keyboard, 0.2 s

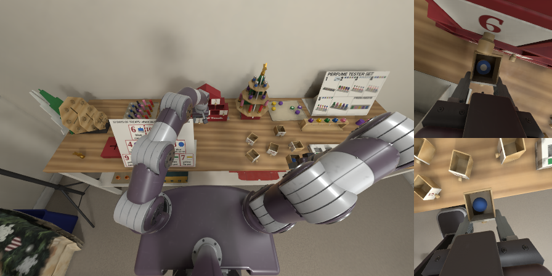R 459 672 263, 0 97 26, 100 0 1, 52. L -51 688 584, -11 98 17, 99 9 14, 52. Base. Head 0 57. Camera 791, 0 84 54, 100 0 0

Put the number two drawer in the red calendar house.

R> x10 L> a1 s1 i1 l1 x10
